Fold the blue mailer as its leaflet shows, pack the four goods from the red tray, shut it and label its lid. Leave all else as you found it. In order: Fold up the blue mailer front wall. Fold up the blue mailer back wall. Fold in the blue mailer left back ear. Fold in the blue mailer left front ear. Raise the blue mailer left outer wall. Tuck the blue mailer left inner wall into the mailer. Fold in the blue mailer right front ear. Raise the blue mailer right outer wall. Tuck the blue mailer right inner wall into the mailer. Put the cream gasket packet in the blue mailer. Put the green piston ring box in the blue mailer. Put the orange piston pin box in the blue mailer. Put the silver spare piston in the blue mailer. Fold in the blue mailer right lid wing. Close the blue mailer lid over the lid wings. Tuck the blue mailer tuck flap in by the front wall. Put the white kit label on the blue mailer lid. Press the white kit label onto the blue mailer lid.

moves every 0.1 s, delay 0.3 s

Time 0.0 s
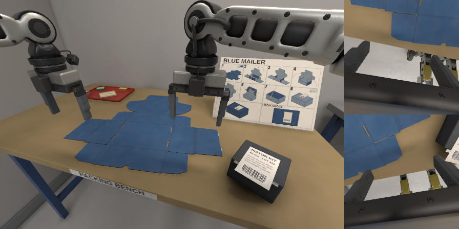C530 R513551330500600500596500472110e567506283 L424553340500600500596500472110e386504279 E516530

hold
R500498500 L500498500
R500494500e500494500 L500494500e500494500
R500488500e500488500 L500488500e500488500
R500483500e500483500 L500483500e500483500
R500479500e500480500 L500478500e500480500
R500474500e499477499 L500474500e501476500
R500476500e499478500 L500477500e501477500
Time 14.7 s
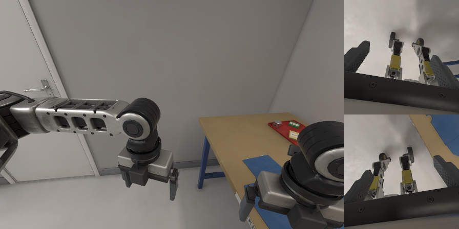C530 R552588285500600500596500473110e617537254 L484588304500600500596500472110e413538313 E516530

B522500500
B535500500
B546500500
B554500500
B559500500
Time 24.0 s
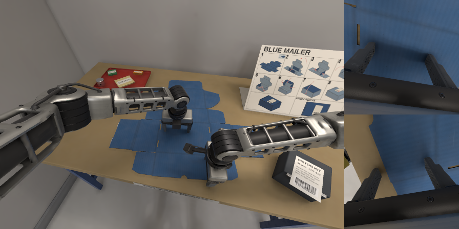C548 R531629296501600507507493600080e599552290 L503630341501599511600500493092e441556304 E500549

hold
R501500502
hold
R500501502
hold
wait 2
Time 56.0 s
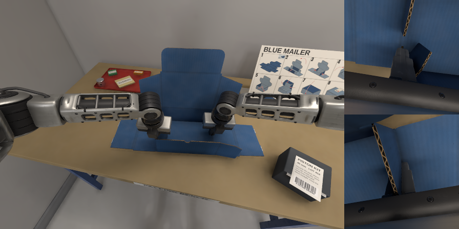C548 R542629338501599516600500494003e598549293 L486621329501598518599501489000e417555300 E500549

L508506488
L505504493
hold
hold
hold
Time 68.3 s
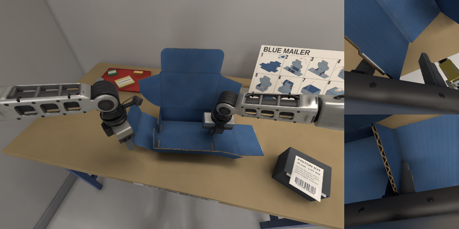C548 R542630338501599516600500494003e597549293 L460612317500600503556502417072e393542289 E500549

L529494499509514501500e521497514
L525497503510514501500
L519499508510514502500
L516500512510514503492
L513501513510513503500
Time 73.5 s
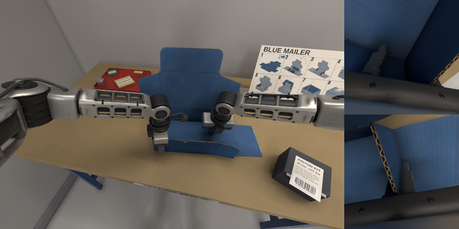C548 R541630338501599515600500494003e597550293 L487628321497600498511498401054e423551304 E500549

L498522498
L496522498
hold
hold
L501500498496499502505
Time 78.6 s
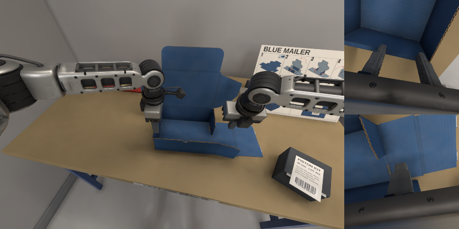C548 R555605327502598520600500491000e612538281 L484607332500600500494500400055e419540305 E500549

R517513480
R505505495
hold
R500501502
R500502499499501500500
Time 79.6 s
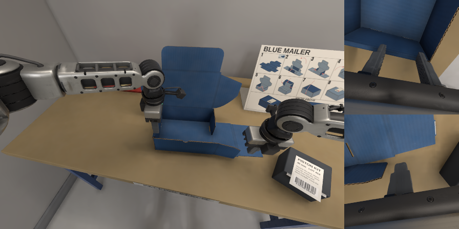C548 R566615307501599510600500490000e622538263 L484607332500600500494500400055e419540305 E500549

R465505511
R487502525
R509502534
R510504537
R500507535499500500500
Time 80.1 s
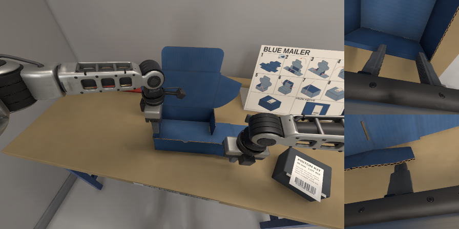C548 R550620304501599510600500490000e616544274 L484607332500600500494500400055e419540305 E500549

R487509531495500500500
R477509527491500501500e472504531
R470508526489500501500
R468507524489500501500
R468506512489499501500
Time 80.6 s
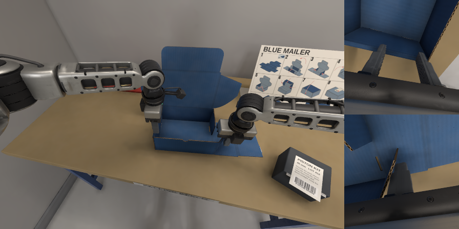C548 R550623322501600505599500490000e610545282 L484607332500600500494500400055e419540305 E500549

R470506500490500501500
R476505491493500501500
R481503486496500501500
R485502485
R489502488499500500500
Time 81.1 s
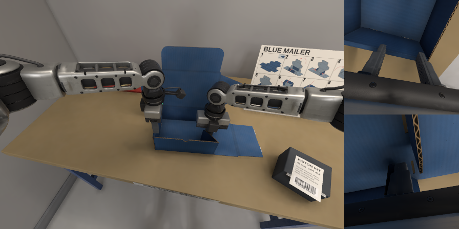C548 R533625328499599485600500490000e591549297 L484607332500600500494500400055e419540305 E500549

R495501494
R498501499
hold
hold
hold
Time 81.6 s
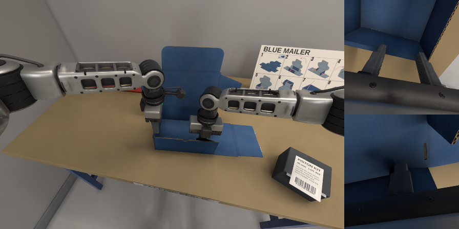C548 R527626321498598483600500491000e588551298 L484607332500600500494500400055e419540305 E500549

R501500504
R502492519
R503480532
R502467526e495482508
R502458512500500500510e504476504
R508456504500500500506
R517461501501500500504
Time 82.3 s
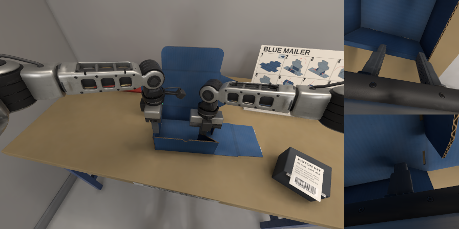C548 R528621328498598483600500490000e587549299 L484607332500600500494500400055e419540305 E500549

R531477499502500500500
R543492497503500501513
R549500496503500501500
R549503495503500501516
R547509497503500501500e530496470
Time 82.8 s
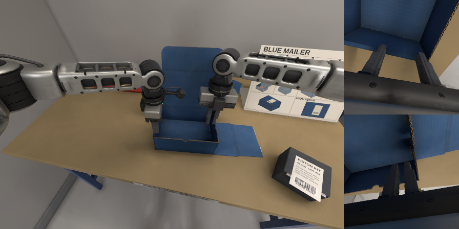C548 R536601330498599485600501490010e595538297 L485607332500600500494500400055e419540305 E500549

R546515499503500501523
R543521501503500501500
R541526502503501501524
R539530503503501501500
R535533503503500500500
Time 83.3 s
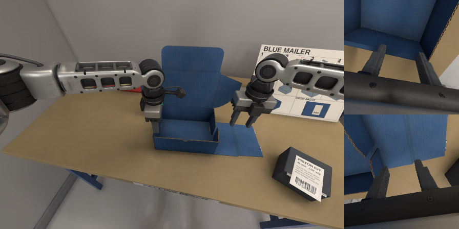C548 R562603328496600492599504491056e613537280 L484606332500600500494500400055e419540305 E500549

R522535502503500500500
R509535502503500501500
R503528502
R501519502501500500500
R499510502501500500500
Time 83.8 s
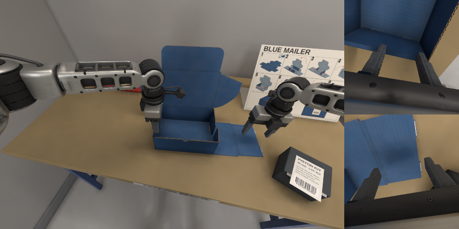C548 R581619328494600498599506490080e618541271 L484606332500600500494500400056e419540305 E500549

hold
hold
hold
R498505502
R495508502e497499505
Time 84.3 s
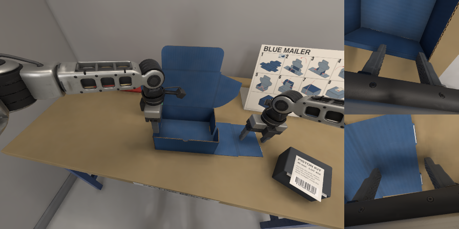C548 R581628329493600500599507491080e618544271 L484606332500600500494500400056e419540305 E500549

R493507502e496500506
R491503503
R487502503
R488501502
R490499502
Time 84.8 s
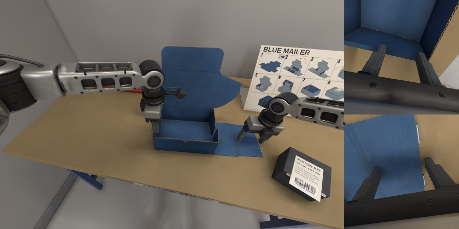C548 R580630329494600500599506490080e617545273 L484607332500600500494500400056e419541305 E500549

R490496502
R490493502 L499514501
R490491502
R490488502
R488485503
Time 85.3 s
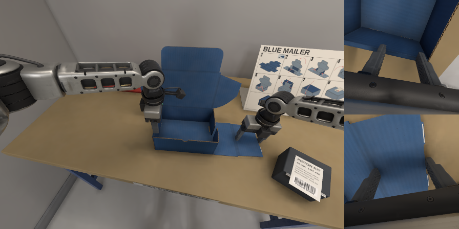C548 R578629329495600500599505490082e616545274 L484607332499600500494500400056e419540305 E500549

R485482503
R482479503
R477479504
R477483503
R495495502
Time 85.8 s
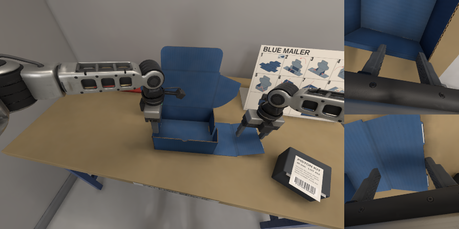C548 R576621329496600500599504490082e616542273 L484607332499600500494500400056e419540305 E500549

R516510500
R524527499500500505500
R520536499501500505500
R509531500501500504500e500506498
R501520501500500503500
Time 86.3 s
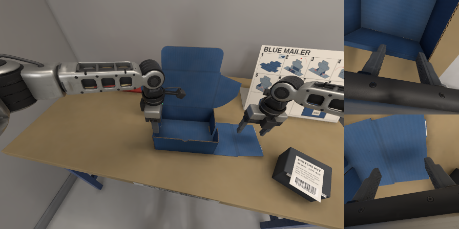C548 R577618329494600500599506490080e617541273 L484607332500600500494500400056e419540305 E500549

R494510502
R489503502
R491495502
R494489502
R493485502
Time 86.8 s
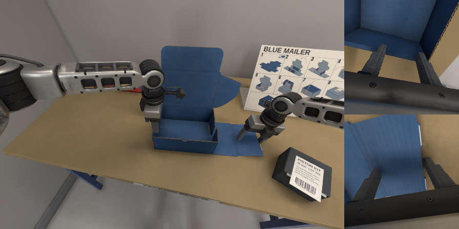C548 R579629329488599501599512490080e617544271 L484607332500600500494500400056e419540305 E500549

R491482502
R488479502500500502500
R485478503500500503491
R483481503
R481484503500500502484
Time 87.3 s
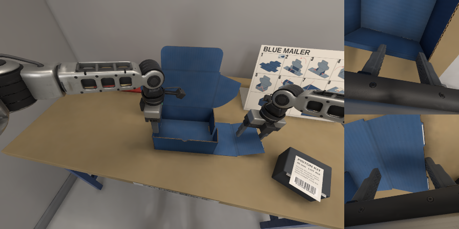C548 R576621329489599501599511490081e618542272 L484607332499600500494500400056e419540305 E500549

R481490503
R482496503500500500483
R484503503500500497500
R486509502499499495484
R492519498499499494500
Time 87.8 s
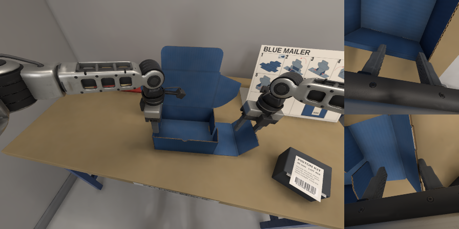C548 R568612330487599501599513490043e617540273 L484607332500600500494500400056e419540305 E500549

R498528495499500494491e493506508
R504521496499500495500
R507510499499500496500
R505505500
hold
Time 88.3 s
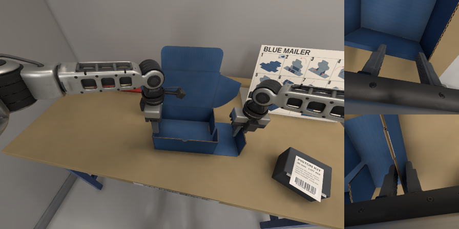C548 R564620329497600500599503490016e613543279 L484607332500600500494500400056e419540305 E500549

R500501501500500499500
R500501502500500499484
hold
hold
hold
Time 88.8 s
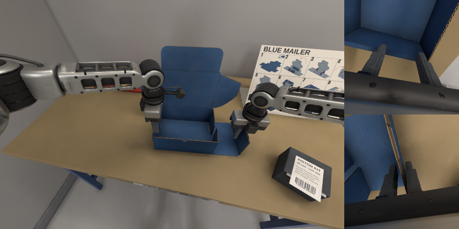C548 R565622328500600500600500491016e612543279 L484607332500600500494500400056e419540305 E500549

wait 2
R498494502500500499500
R496487502499500497500
R494482502499500495500
R491480502499500494500
R488478503499500493500
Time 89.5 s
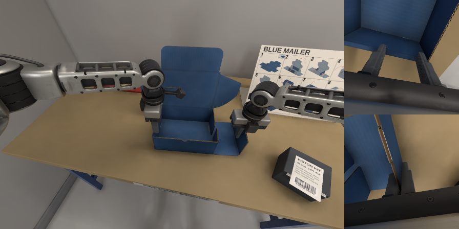C548 R565620328502600500600498490002e612543280 L484607332500600500494500400056e419540305 E500549

R484476503499500493500
R479477504499500492500
R475479504499500491500
R471481505499500491500
R468485505499500492500e466492526
